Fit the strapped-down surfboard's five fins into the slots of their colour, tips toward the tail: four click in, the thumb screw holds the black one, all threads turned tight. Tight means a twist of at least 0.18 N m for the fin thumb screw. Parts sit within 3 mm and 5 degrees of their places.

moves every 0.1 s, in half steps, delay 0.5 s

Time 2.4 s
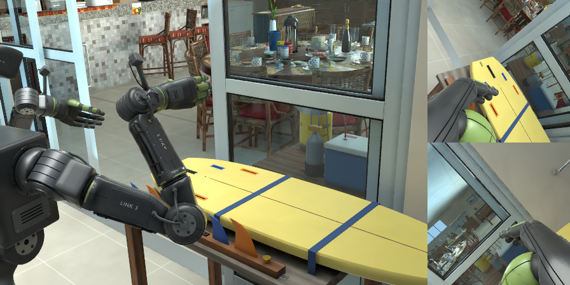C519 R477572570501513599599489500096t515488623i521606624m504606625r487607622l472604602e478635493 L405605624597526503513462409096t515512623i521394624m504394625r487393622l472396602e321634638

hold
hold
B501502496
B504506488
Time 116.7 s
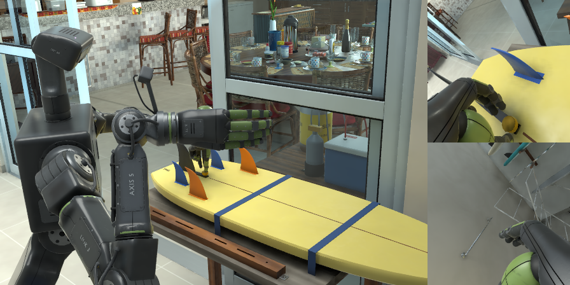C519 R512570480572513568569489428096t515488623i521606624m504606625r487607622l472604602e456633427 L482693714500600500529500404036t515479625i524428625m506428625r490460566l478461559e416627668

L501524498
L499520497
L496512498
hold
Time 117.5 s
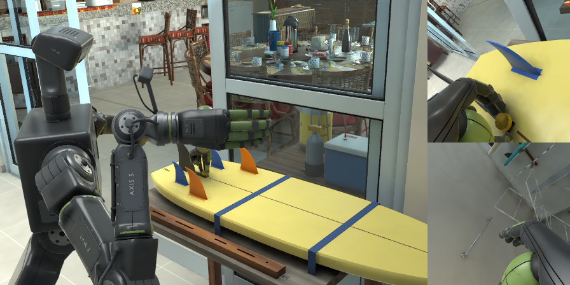C519 R512570480572513568569489428096t515488623i521606624m504606625r487607622l472604602e456633427 L482698714500600500530500405036t515479625i524428625m506428625r490460566l478461559e418629666

L502498501i500504500m500505500
L500498500t500495500i499507500m500505500
Lt500495500m500505500
Lt500499500i500506500m500505500
Li500506500m500500499
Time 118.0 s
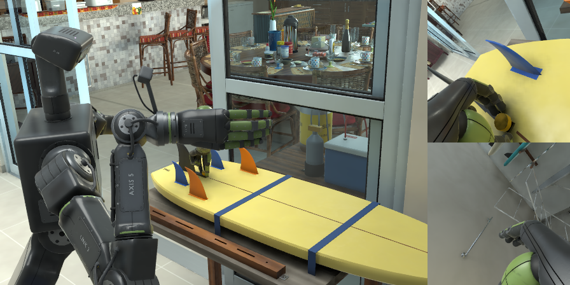C519 R512570480572513568569489428096t515488623i521606624m504606625r487607622l472604602e456633427 L482699714500600500530500405032t515476625i524430626m506430625r490460566l478461559e419630666

Lt501488497i499506498m500505498
Lt503469489i498513495m499513494r500500497l500499498
Lt506455478i497520491m499520490l501500497
Lt504463484i497517493m499516493r500500497l501499497
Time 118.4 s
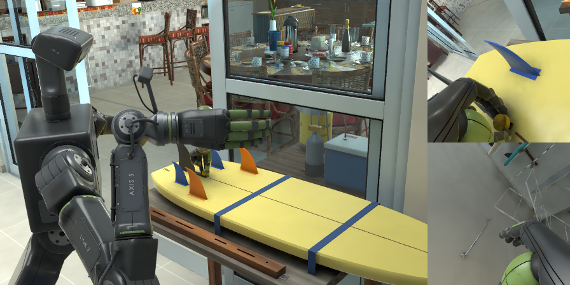C519 R512570480572513568569489428096t515488623i521606624m504606625r487607622l472604602e456633427 L483699714500600500530500405022t515472625i523436626m506435626r490460566l478461559e419630666

Lm500517492r500500497l501499498
L497498501500502500500r500500497l501499498
L496498498500514500500t505463483i497517493m500519492l500500498
L496498498502526501500t505465484i497516493m499517492r500500497l500500498
L498498499500534500500t504463483i497518493m499518492l500500498
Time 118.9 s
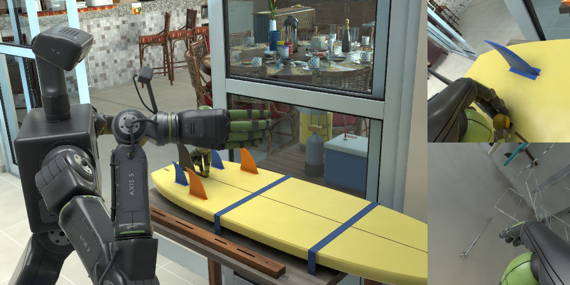C519 R512570480572513568569489428096t515488623i521606624m504606625r487607622l472604602e456633427 L483699714500600500530500405017t515470624i525440625m506436625r490460564l479461557e419630666

L498498499500536500500t503459479i495520491m498520490r500499497l500499498
L500496500501532498500t503455475i495523490m499522489l500499498
L500496500501528498500t501454474i495524489
L497496501500520500500i497526488r500499499l500499499
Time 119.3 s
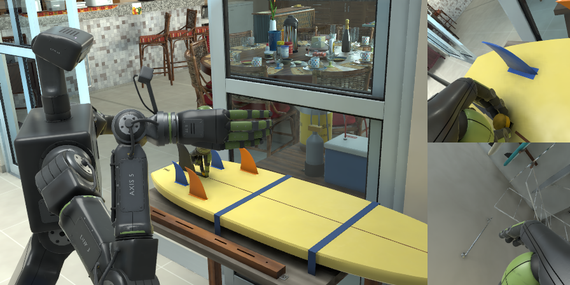C519 R512570480572513568569489428096t515488623i521606624m504606625r487607622l472604602e456633427 L483699714500600500524500403017t516470625i525439625m507436625r490460561l479460555e418630666

L496496500500512500500t501455474l500499499
L496496500500508500500
L496496503500508500500t499456475i494522490m506521489r499499499
L495496504500508500500t499458475m506522487
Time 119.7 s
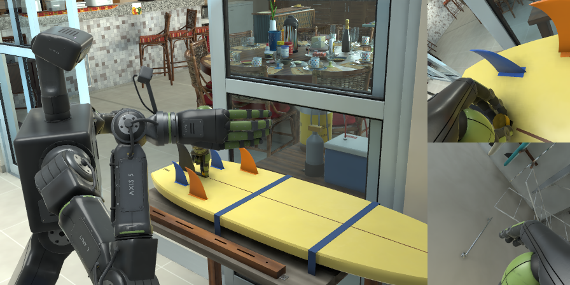C519 R512570480572513568569489428096t515488623i521606624m504606625r487607622l472604602e456633427 L483699714500600500500500400015t519469624i521438625m500440624r490459558l479459552e411628669

L495496504500510500500
L497496505500516500500t497458475i491514493m504524486r500499499
L497496505501522498500
L499498502500498500500i491516492m503524487
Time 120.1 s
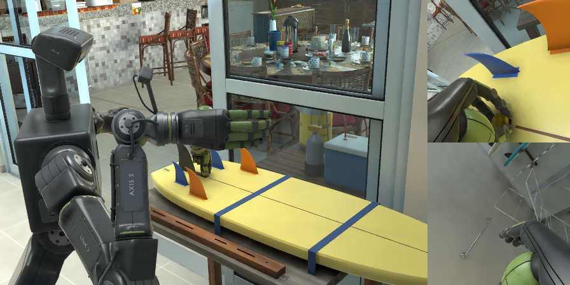C519 R512570480573513568569489428096t515488623i521606624m504606625r487607622l472604602e456633427 L483699714500600500490500401011t520466624i527443624m499439624r490458557l478458551e409627670

L493498501t498459476i494516492m499528485
hold
Li495511494m499530484
L485498503m497529485
